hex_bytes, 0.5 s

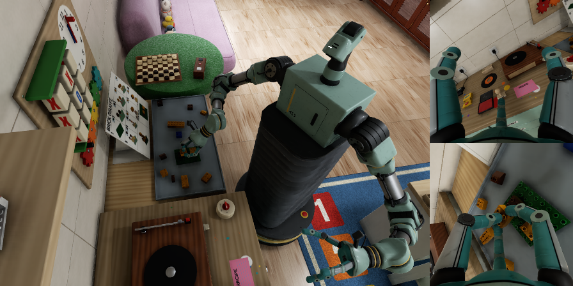R -119 1055 734, -66 72 -20, 69 69 21, 16, tips 0 -7 139, 21 4 144, -20 4 144. L 314 790 168, -100 7 -5, -5 -3 100, 142, tips 0 82 147, 71 -41 147, -71 -41 147. Base. Camera 1138, 3 80 60, 100 -3 0

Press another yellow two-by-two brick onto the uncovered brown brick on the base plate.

85582789080281C83DFDA8007D881A81882A82E7E581C821800800800800800800000800800800800800800800800800800800800
